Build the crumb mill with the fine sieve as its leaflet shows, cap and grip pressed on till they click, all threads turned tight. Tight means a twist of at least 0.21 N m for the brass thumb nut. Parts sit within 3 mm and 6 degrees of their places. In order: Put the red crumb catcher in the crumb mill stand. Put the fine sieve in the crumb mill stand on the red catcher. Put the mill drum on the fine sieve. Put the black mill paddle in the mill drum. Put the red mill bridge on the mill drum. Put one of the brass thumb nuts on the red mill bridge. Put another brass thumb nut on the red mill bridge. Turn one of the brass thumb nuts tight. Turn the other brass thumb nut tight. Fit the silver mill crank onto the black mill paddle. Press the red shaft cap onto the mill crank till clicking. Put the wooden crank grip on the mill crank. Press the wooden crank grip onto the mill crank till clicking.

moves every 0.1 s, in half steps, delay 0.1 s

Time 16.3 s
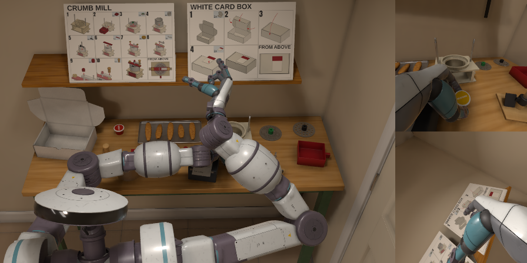C544 R504726561441484579580487558085t521486652i521629653m509554593e590815463 L536859579557582505505502400024t521473653i522412655m509445579e394816524

hold
hold
hold
R512510502497500496500t500503501i500490502e501516494 L500484500
R527520506493498493500t500507501i500486502e500536490 L500468500
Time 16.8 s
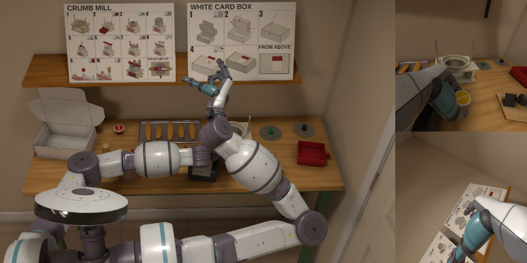C544 R504726561441484579580487558085t521486652i521629653m508554593e590815463 L536859579557582505505502400025t522473653i522412655m509444579e394816524

R540530508490496489500t500510501i500484501 L498456498
R554540512488496486500t500511500i500488500 L489446496t500491498i501510498e486466504
R563550514485494482500t500510500i500489500 L481440493e479462505
R571556515482494478500t500510500i500490500 L459434486500498502500e465460508
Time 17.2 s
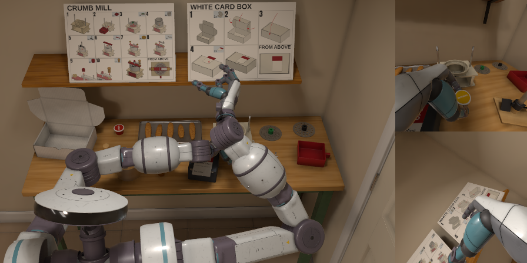C544 R513733562438495578578485561066t522496653i521612654m508554593e588827462 L535850578557582505505502400023t522472653i522413655m509444579e392811525

R579560516480494475500t500511500i500489500 L438432477500496502500e438460508
R584562517480492475500t500511500i500489500 L421438472e420444507
R582562517480492473500t500512500i501489500 L410452472498498500500e407432502
R582566519480494473500t500512500i501489500 L403468473496496501500e405454499
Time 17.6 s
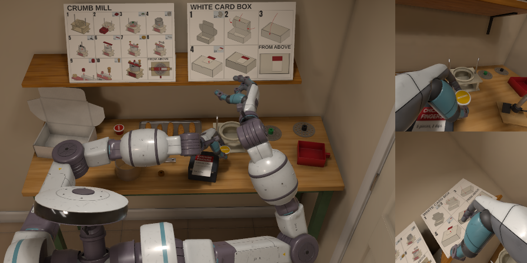C544 R530746566435516574571480567047t522509653i521599654m508554593e586841458 L522836574557582507508503400023t522472653i522413654m509444579e380801526

R582564519480494473500t500511500i501489500 L399480473e406494497
R582564521478492473500t500510500i500496500 L397488474498498500500e404512493
R580564522478492473500t500510500i500496500 L397496474498496500500e399504488
R582564519480494473500t500510500i500498500 L396498472e404498483
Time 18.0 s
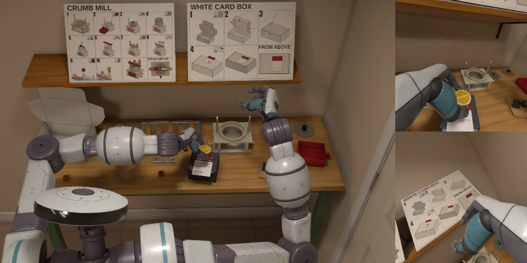C544 R548762570436540566563478574028t522522653i523587654m508554593e586844454 L501831568557582508510502401023t522472653i522413654m509444579e359797526

R582564517479494471500t500503499i501493499m500500499 L396502472498498502500e405500478
R580564520479492471500t500499500i500501500m500501500 L396504472498496502500e405504475
R580564522479492471500t499500500i500500501 L396504472e402504469
R580566522479494471500t500503500i500498500 L397506474496498501500e401504463
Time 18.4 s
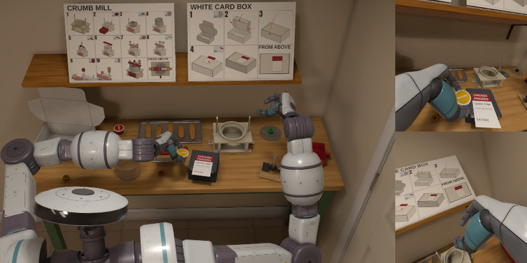C544 R566777574443562555554478581019t521529653i523583654m508554592e588841451 L479830561557582510514502401023t522472653i522413654m509444579e337798521

R580566520479494471500t501516497i502484496m500500497 L396506472496496501500e404504458
R580564520479494471500t501501500i500499500m500499500 L396506472e403504452
R580566520481494471500t500499501i499504501 L396506472498498502500e402504447
R578566520481492471500m500500502 L394504472498496502500e408504442
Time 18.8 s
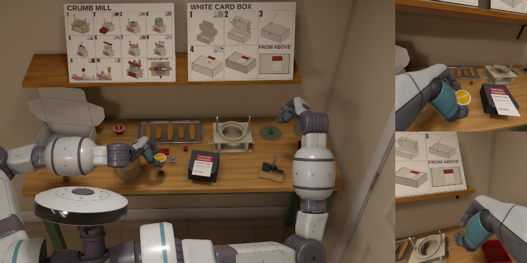C544 R585792578456580540544480587007t522538652i524575653m508555591e591833449 L456831555557581510516501401023t522472653i522413654m509444579e316799512

R578566520481492469500 L397504474e405502434
R580568520481494469500 L399506473498498500500e408502428
R578568522481494471500 L403504475498496500500e414506427
R578568522481492471500 L422504480e433504438
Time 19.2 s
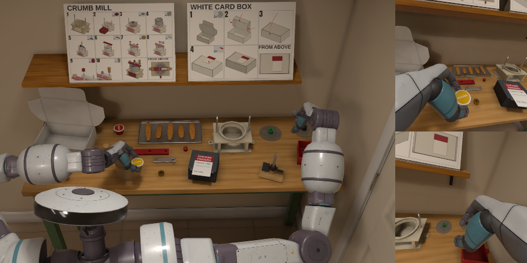C544 R603808582473593525535485593017t521532653i523584655m509554593e593824448 L434832549556582512519501402023t522472653i522413654m509444579e295800498

R578568522483492470500 L445504486
R578570522483492470500 L472502492
R578572520483492470500
R572568517486494474500
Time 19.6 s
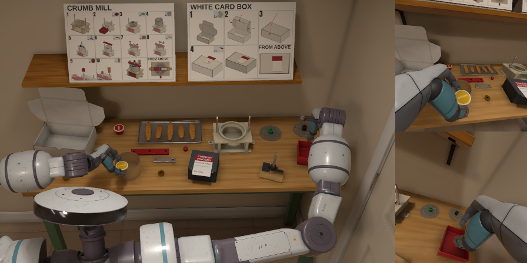C544 R621823586492599510525492596017t521532653i523584655m509555593e594806449 L421832546556582512520501402023t522472653i522413654m509444579e284801487

R565566516489494480500e484404527
R553558514493496483500e485434533
R540546510496498488500e488470528 L498500500
R523532506497498494500e493494517
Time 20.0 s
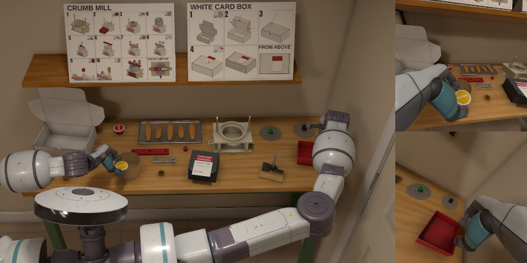C544 R636837588508600500520498598017t521532653i523584655m509555593e591785455 L421833546556582512520501402023t522472653i522413654m509444579e284801488

R509514503e499504508
R500502502502500500500e502504500
Re502504500
hold
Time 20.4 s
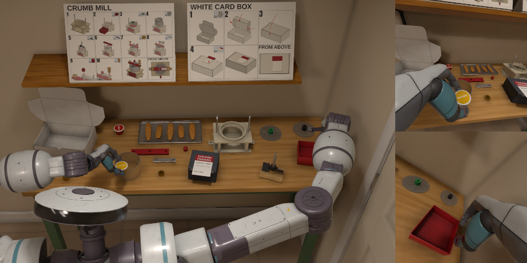C544 R639841589510599499519499598017t521532653i523584655m509555593e591785458 L421832546556582512520501402023t522472653i522413654m509444579e284800487

R500500500
hold
hold
hold
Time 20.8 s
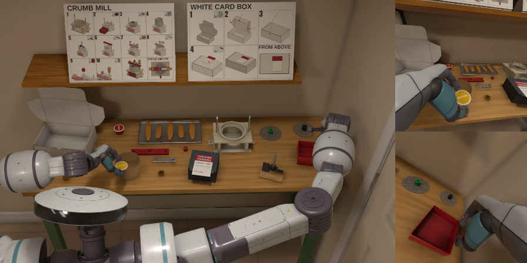C544 R639841589510599499519499598017t521532653i523584655m509555593e591785457 L421833546556582512520500402023t522472653i522413654m509444579e284801487

hold
R514514498
R530528497498498500500
R532534497
R524532496498498500500
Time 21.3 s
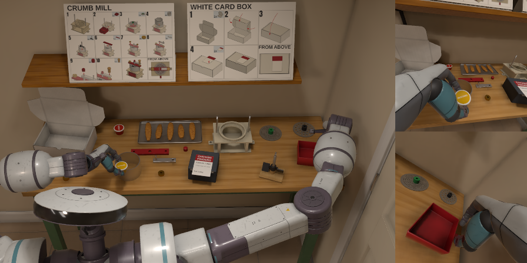C544 R642844589510599499518499598017t521532653i523584655m509555593e590785459 L421832546556582512520501402023t522472653i522413654m509444579e284801487

R512534498
R504534499
R502534498 L500500500
R500528500
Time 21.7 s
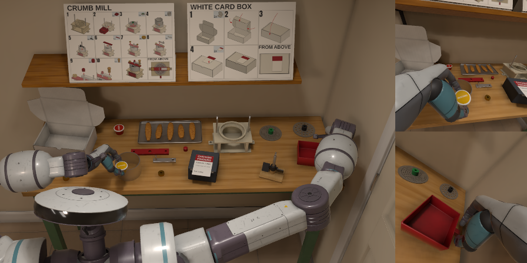C544 R645852588510599498517500598017t521532653i523584655m509555593e590786462 L421833546556582512520501402023t522472653i522413654m509444579e284801487

R500516500
hold
hold
hold
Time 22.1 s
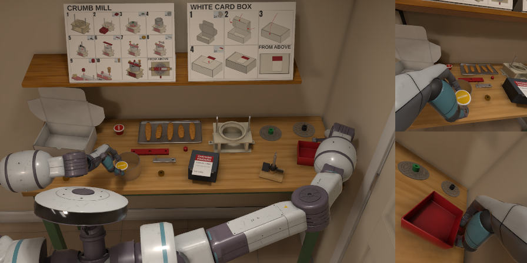C544 R645856588510599498517500598017t521532653i523584655m509555593e590788462 L421833546556582512520500402023t522472653i522413654m509444579e284801487

Rt500504500i500498500
Rt500507500i501495500
hold
Rt500506500i501495500
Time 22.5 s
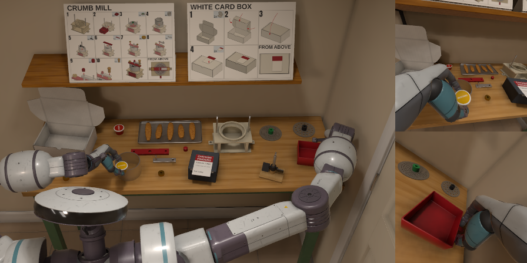C544 R645855588510599498517500598012t522536654i523581655m509555593e590788462 L421833546556582512520500402023t522472653i522413654m509444579e284801487

Rt500505500i500495500
Rt500505500i500495500
Rt499505500i500495500
Rt500505500i501495500
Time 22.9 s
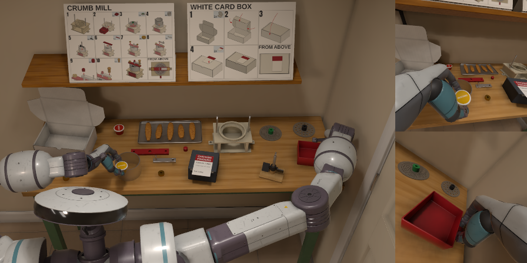C544 R645855588510599498517500598003t522542654i524575655m509555593e590788462 L421833546556582512520500402023t522472653i522413654m509444579e284801487

Rt500501500i500499500
Rt501512496i502488496m500500498
R500502500t503524490i504477490m500499496
Rt504532486i506469486
Rm500500496
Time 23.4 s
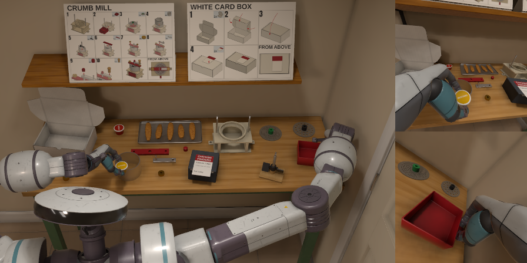C544 R645855588510599498517500598000t522544653i524573655m509554591e590788462 L421833546556582512520500402023t522472653i522413654m509444579e284801487

Rm500500496
Rm500500496 Lt499491499
Rm500500496
hold
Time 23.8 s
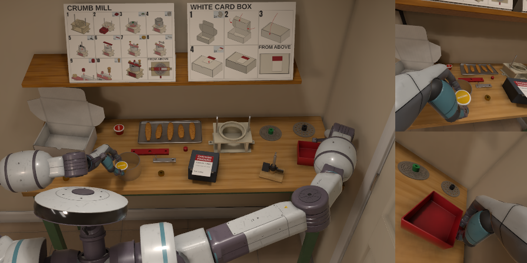C544 R645856588510599498518500598000t522545653i524572654m509554586e590788461 L421833546556582512520500402023t522472653i522413654m509444579e284801487

R500498500m500500496
R500490500
R500480500m500500496
R496474501
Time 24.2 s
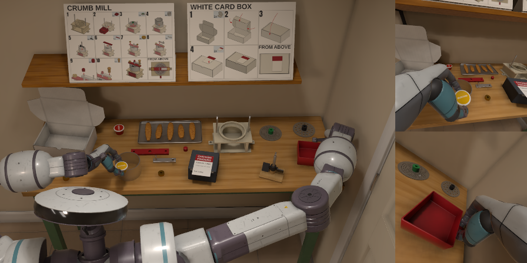C544 R645855588510599498518500598000t522545653i524573654m509554582e590788461 L421833546556582512520500402023t520472653i522413654m509444579e284801487

R490472500500502500500
R477466498500508498500i506470486m500502498
R467462497500512498500 Lt502491498
R465464497500512498500e507496479
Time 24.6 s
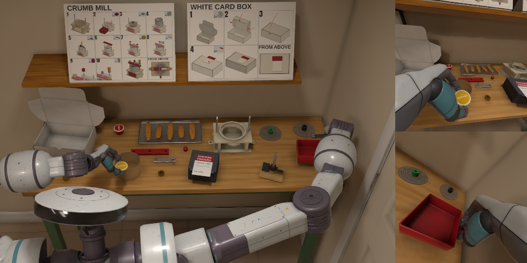C544 R643849588511599498520500598000t521545653i524573655m509555579e591787459 L421833546556582512520500402023t520472653i522413654m509444579e284801487

R469476497500510500500e503492483 L500500500500498500500
R482490499500506500500e503498491
Re502502498
hold
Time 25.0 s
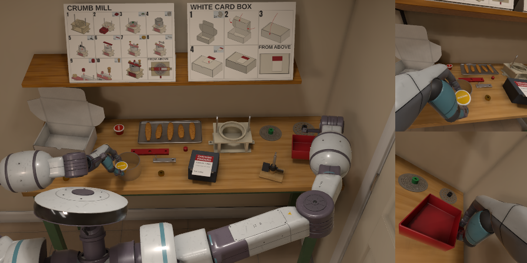C544 R637843588512599497527499596000t521545653i524573654m509556578e592786455 L421833546556582512521500402023t521472653i522413654m509444579e284801488

hold
hold
hold
hold
hold
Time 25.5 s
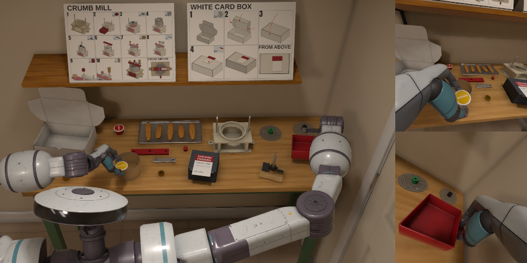C544 R637844588512599497527499596000t521545653i524573654m509556578e592786455 L421833546556582512521500402023t521472653i522413654m509444579e284800488

R481492497500506502500
R457484495500512502500
R432476493500518500500t506530487e511542478
R414468491500524498500
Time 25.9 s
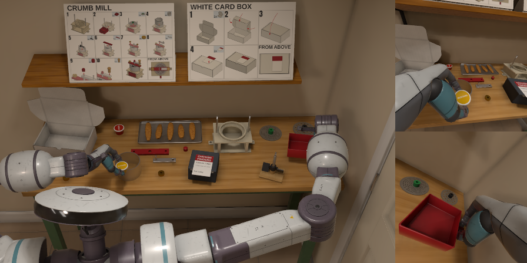C544 R631841587511599497533499594000t521545653i524573654m509556578e593788453 L421833546556582512521500402023t521472653i522413654m509444579e284800488

R403466489500528500500
R401462489502528500500
R400466485500526500500
R402466481500526502500
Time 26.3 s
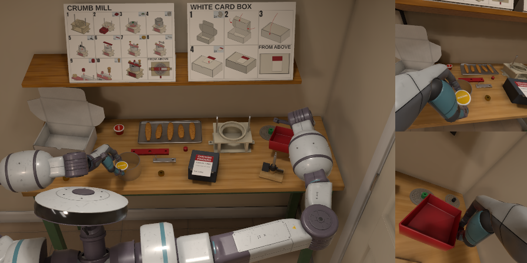C544 R610834585511599497551497586000t521545653i524573654m509556578e594797450 L421833546556582512521500402023t521472653i522413654m509444579e284801488

R401468477501528504500
R403474475501526504500
R406482466503526504500
R408490454503526506500
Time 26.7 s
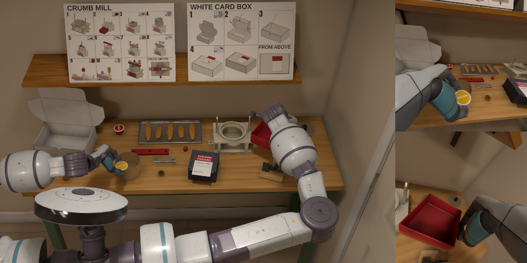C544 R588828580509600497567497574000t521545653i524573654m509556578e593786450 L421833546556582512521500402023t521472653i522413654m509444579e284801488

R414498443501526506500e501496494
R421504436499528506500e501490492
R428514428497530505500e499492496
R438524427494534503500e497478496
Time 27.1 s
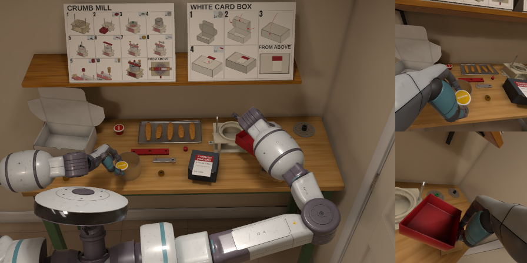C544 R570828567504600498581498558000t521545653i524573654m509556578e593786448 L421833546556582512521500402023t521472653i522413654m509444579e284801488

R451530431494536503500e493458497
R462532437495536505500e487432496
R466532449492536503500e480420511
R466528463492536501500t507530487e472418529
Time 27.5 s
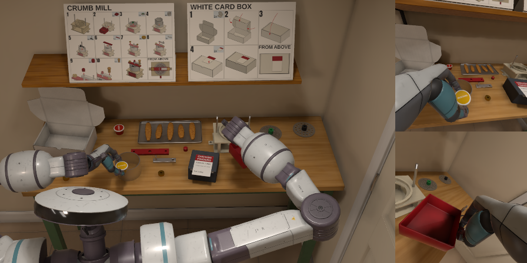C544 R559835553501600495594500535000t521545653i524573654m509556578e592779447 L421833546556582512521500402023t521472653i522413654m509444579e284801488

R465522481492532499500e462414544
R465516497490528500500e452412558
R463514508489526498500e441412572
R454514519489526496500e421402587
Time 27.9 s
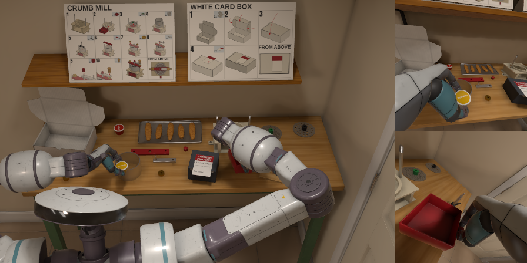C544 R552839550501599489599501512000t521545653i524573654m509556578e585761455 L421833546556582512521500402023t521472653i522413654m509444579e284801488

R450514530491526493500e410416599
R454518540491522493500e420452598
R460524545493516495500e435480587
R478524540
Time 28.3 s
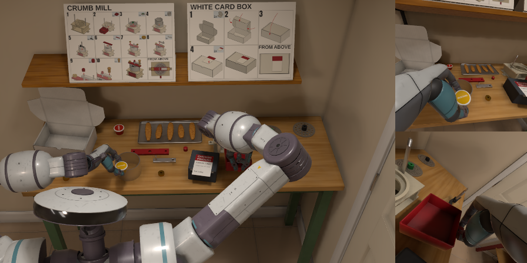C544 R541843557503598482600496494000t521545653i524573654m509556578e567744476 L421833546556582512521500402023t521472653i522413654m509444579e284801488

R493520530500502500500
R501512516
L500498498
hold
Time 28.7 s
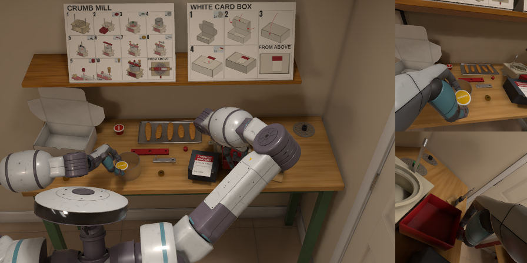C544 R539847562503598480600495492000t521545653i524573654m509556578e560744486 L421833546556582512521500402023t521472653i522413654m509444579e284801488

hold
hold
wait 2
R502500500500498502500
R502502498502494502500
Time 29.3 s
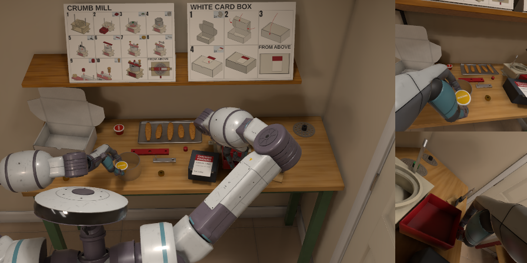C544 R539847562503598481600495492000t521545653i524573654m509556578e560744486 L421833546556582512521500402023t521472653i522413654m509444579e284801488

R502504500502492502500
R501504506
R500504510500498502500
R500502510 Lt502491499
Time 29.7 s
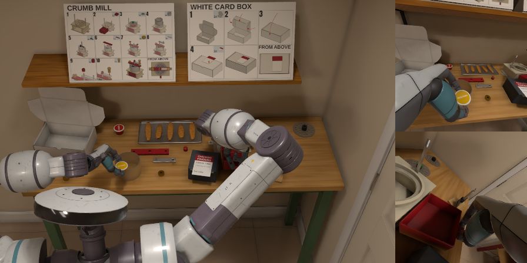C544 R540848563503598482600496496000t521545653i524573654m509556578e562745485 L421832546556582512521500402023t521472653i522413654m509444579e284801488

R500500510
R500500512
R500500512
R500500510
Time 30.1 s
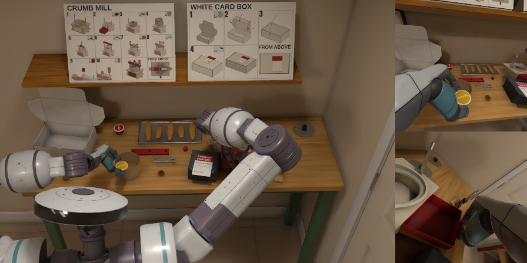C544 R540848565502598482600497497000t521545653i524573654m509556578e561745486 L421833546556582512521500402023t522472653i522413654m509444579e284801488

R499498508
hold
hold
R500500500
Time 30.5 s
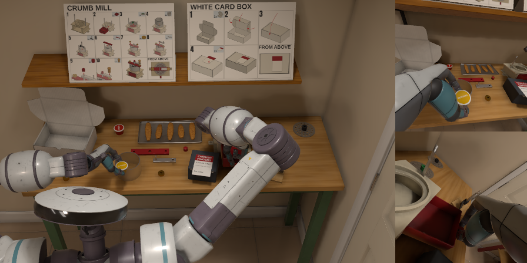C544 R540848567502598481600497497000t521545653i524573654m509556578e560745488 L421833546556582512521500402023t522472653i522413654m509444579e284801488

hold
R499502506504500499500
R499508518508500499500t508530487
R498512529510500500500
R499512533510500500500
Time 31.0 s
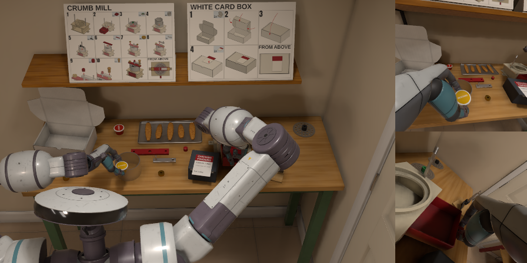C544 R539849569503599484600497497000t521545653i524573654m509556578e559745488 L421832546556582512521500402023t522472653i522413654m509444579e284801488

R499512533510500500500
R499510535510500500500
R499508535510500500500
R499506535508500501500
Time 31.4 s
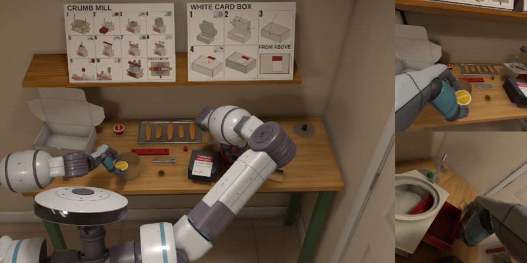C544 R539852577502600491600497496000t522545653i524573654m509556578e558747492 L421833546556582512521500402023t522472653i522413654m509444579e284801488

R499506535506500501500
R499506533506500499500
R500504524506500499500
hold
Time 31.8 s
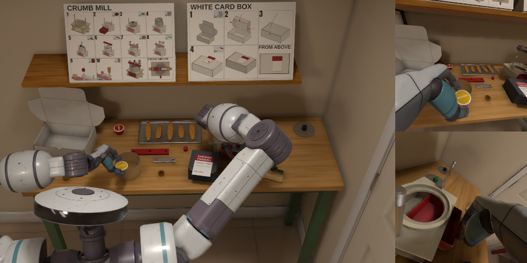C544 R539854584502600495600498496000t522545653i524573654m509556578e555748496 L421833546556582512521500402023t522472653i522413654m509444579e284801488

R500498502
hold
hold
R500500500500500500500t504516495i503484495
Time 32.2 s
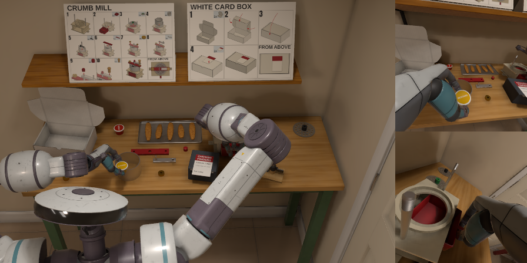C544 R539854586502600496600498496000t522545653i524573654m509556578e554748496 L421832546556582512521500402023t522472653i522413654m509444579e284801488

Rt501500500i500499500
Rt500499500i500501500
hold
Rt500500499i500500499
Ri500501500
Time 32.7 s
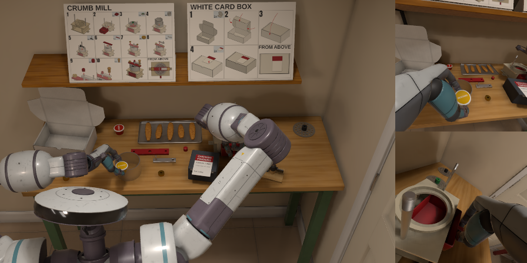C544 R539854586502600496600498496003t522543653i524575655m509556578e554748496 L421833546556582512521500402023t522472653i522413654m509444579e284801488

Rt500496500i499504500m500500501
Rt500490500i498510500m500500502
Rt500488501i498511500m500499505 Lt500491498
Rt500492500i499506500m500499507
Ri500501500m500496508
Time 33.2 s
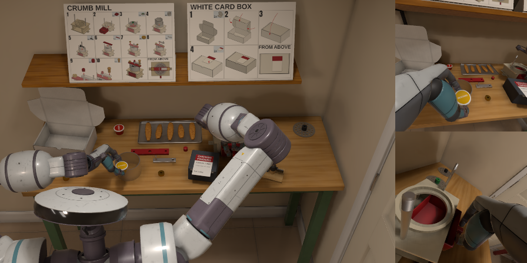C544 R539854586502600496600498496015t522535653i523583655m509556580e554748496 L421833546556582512521500402023t522472653i522413654m509444579e284801488

Rm500499508
Rm500500506
Rm500502504
Rm500500503
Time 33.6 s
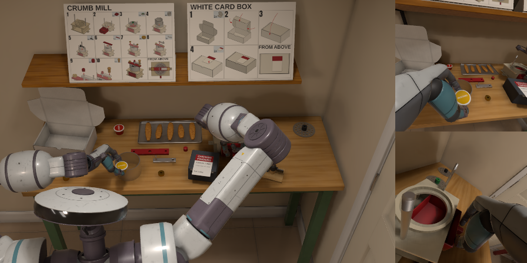C544 R539854586502600496600498496017t522532653i523585655m509554590e555748496 L421833546556582512521500402023t522472653i522413654m509444579e284801488

Rm500500502
hold
R500490500
R500470500
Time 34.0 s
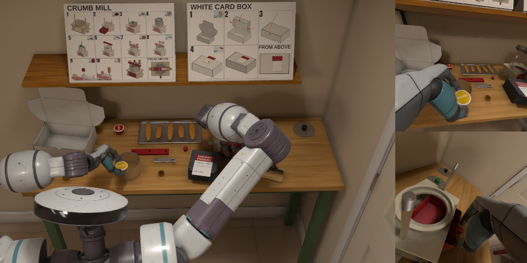C544 R539854586502600496600498496018t522531653i523585655m509554593e555748496 L421833546556582512521500402023t522472653i522413654m509444579e284801488

R498456500
R498454498502498502500
R501462496505490503500
R504474489509480507500
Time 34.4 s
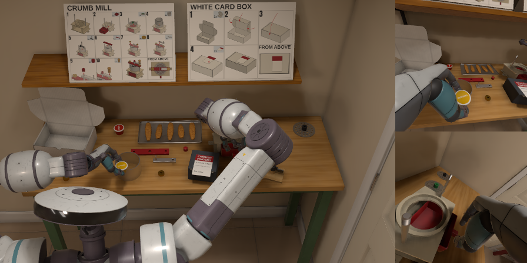C544 R539845586501600498600499498018t522531653i523585655m509554593e555745493 L421833546556582512521500402023t522472653i522413654m509444579e284801488

R506486485512474510500
R505498481514472514500
R505508481516470514500
R505512481516468514500
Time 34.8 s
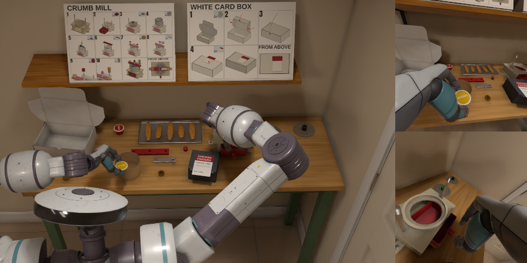C544 R539842583493600507598506518018t522531653i523585655m509554593e567748481 L421832546556582512521500402023t522472653i522413654m509444579e284801488

R505512481516468514500
R505512483516468514500
R505514483516470514500
R504512485514474512500
